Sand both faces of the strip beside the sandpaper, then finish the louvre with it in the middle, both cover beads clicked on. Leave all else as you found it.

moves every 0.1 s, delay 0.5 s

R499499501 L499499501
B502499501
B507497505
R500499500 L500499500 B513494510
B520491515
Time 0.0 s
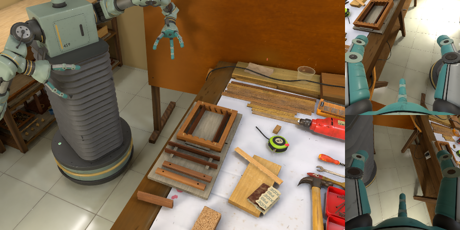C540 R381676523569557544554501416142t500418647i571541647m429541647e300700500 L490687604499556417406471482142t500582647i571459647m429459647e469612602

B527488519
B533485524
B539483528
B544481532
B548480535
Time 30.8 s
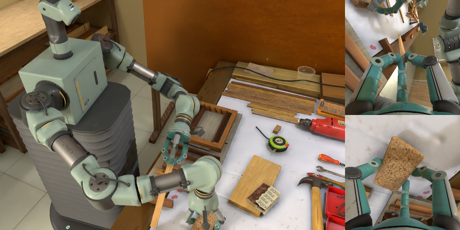C540 R518718381500600500413500550052t500447647i517518643m484519643e447665373 L493698423474532409502406467003t500513647i506495645m495495645e491702540

R437497503517489494500 L499504501
R443502503515491494500
R461510503511493496500
R478516502
R493514502503498500500
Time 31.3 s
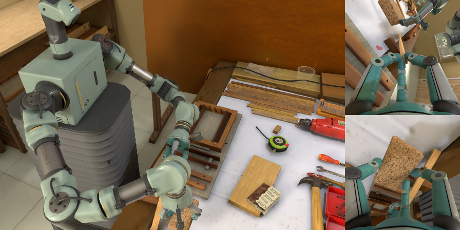C540 R496709382508598519408500538052t500447647i516519642m485519642e428665359 L493706423473530408493404471003t500513647i506495645m495495645e487707541

hold
hold
hold
hold
hold
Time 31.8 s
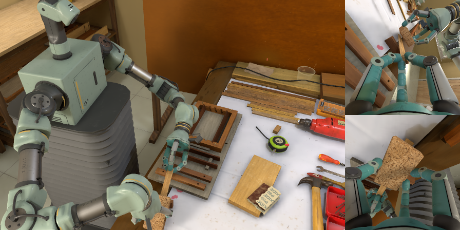C540 R478712384511592537404501527051t500447647i516519642m485519642e403671351 L493707423473529408493404472003t500513647i506495645m495495645e487708542

R503492499
R509487497
R521486491
R533491487499501500500
R543495487497502500500
R546498490494504501500
R543501497489507502500
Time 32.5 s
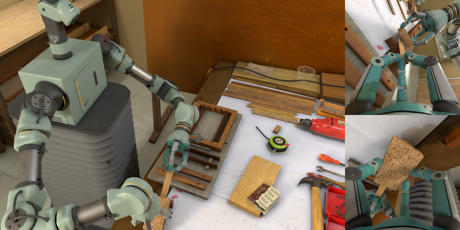C540 R478713383511592537404500527051t500447647i516519642m485519642e403671351 L493707423473529408493404472003t500513647i506495645m495495645e487708542

R539504504485509502500
R537505509483511502500
R536506511482511503500
R535507510482511503500
R532508510484510503500
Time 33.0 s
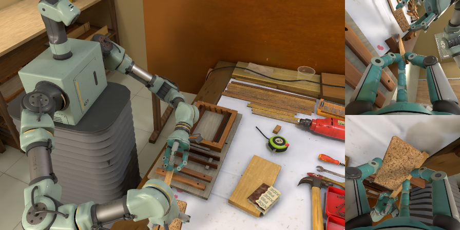C540 R493710378511593535404500529051t500447647i516519642m485519642e417669354 L493707423473529408493404471003t500513647i506495645m495495645e487708542

R524512508488508502500
R515517505492505501500
R506518503
R501514501e505505505
R500506501
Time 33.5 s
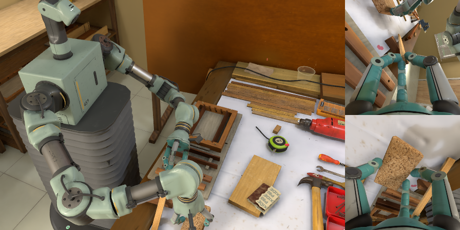C540 R510713380509599509410504544051t500447647i516519642m485519642e436666364 L493707423473529408493404472003t500513647i506495645m495495645e487708542

R499501501i496491497m504491497
Rt500515499i505496501m495496501
Rt500501500i522506505m477506505
Rt500491500i535513504m464513504
Rt500489500i536514502m464514502
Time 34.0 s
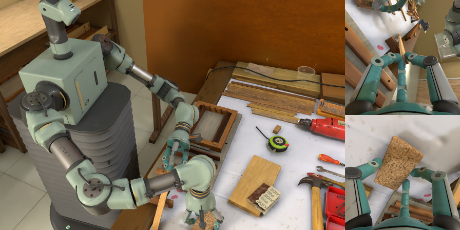C540 R518721381507600497413508550051t500447647i516519642m485519642e444667370 L493707423473529408493404472003t500513647i506495645m495495645e487708542

Ri524508499m475508499
Rt500497500i510502499m490502499
Ri502499500m498499500
Ri499499500
hold
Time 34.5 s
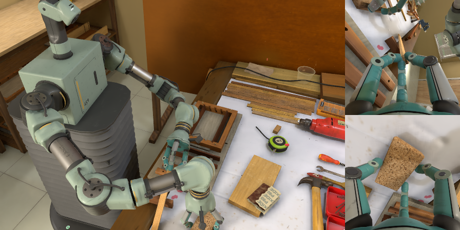C540 R518721381507600497413508549076t500445647i534525647m466524647e444667370 L493707423473529408493404472003t500513647i506495645m495495645e487708542

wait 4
R499500501500500502500
R499502502501500504500
R499504502502500506500
R499504502503500505500
R499502502502500503500
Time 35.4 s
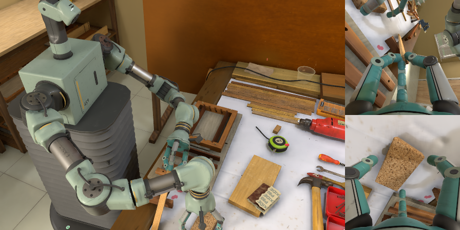C540 R517721381507600497413508549110t500437647i555531646m445532647e444667370 L493707423473529408493404472003t500513647i506495645m495495645e487708541

hold
hold
R499498501t500503500i496498500m503499500
Rt500511500i489494500m510495500
Rt500511500i489494500m510495500
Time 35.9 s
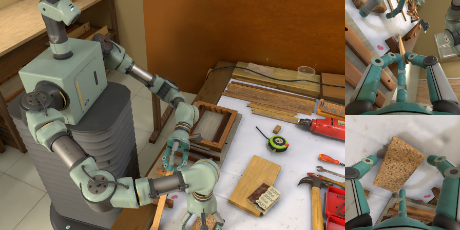C540 R517723381501600500413501550110t500437647i555531646m445532647e446667372 L493707423473529408493404472003t500513647i506495645m495495645e487708542

Rt500508500i489494500m510494500
Rt500505500i489494500m510494500
Rt500504500i489494500m510494500
Rt500493500i501500500m510494500
Rt500500499i498497500m503497500
Rt500508499i489493497m509494497
